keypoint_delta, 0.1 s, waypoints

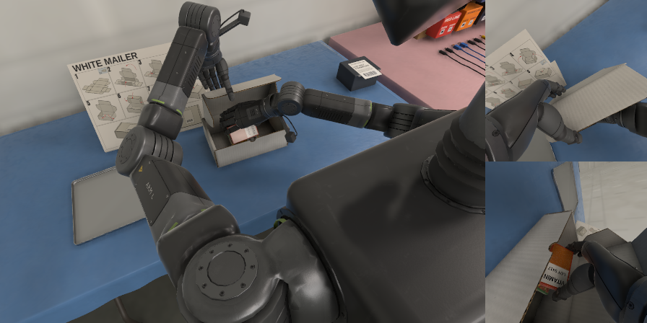R -37 618 663, -23 77 60, -95 -4 -31, 96, tips 13 -1 126, 29 107 123, 4 113 121, -13 114 118, -28 110 98. L -75 460 634, 25 94 -25, 32 -32 -89, 96, tips 16 7 123, 21 -105 124, 4 -105 126, -13 -106 121, -28 -103 103. Base. Camera 1454, -5 77 63, 100 6 0

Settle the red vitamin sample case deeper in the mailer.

R497495505482490505510490515t501511502i499492503m500499500r500500500l500501500 L500501501501499499500500499t500500500i501500501m500500500r500500500l500501500 B500500500
